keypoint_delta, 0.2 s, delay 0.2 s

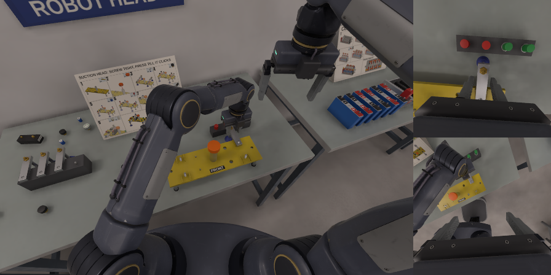R 193 309 355, 0 100 0, 100 0 -3, 110. L 115 641 503, 0 100 1, 95 0 32, 37. Base. Head 1 54. Camera 1595, 0 81 59, 100 0 0

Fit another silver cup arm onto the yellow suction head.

R500500499499500501499499501 L417456486
